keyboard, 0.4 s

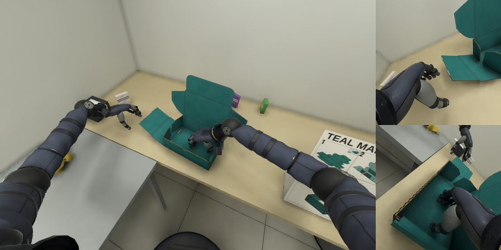R 57 627 399, 0 100 1, -92 -1 40, 59, tips 11 9 123, 20 83 125, 4 82 125, -13 83 121, -27 85 109. L -272 581 536, 38 93 -2, -47 17 -87, 70, tips 15 -4 125, 21 -89 125, 4 -91 125, -12 -91 122, -27 -90 109. Base. Head 6 49. Camera 644, 0 75 66, 100 0 0

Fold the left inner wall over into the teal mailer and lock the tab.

R> x3 L> a2 f3 w1 x18 thumb 0 -8 0 index 0 5 0 middle 0 2 0 ring 0 1 0 little 0 1 0
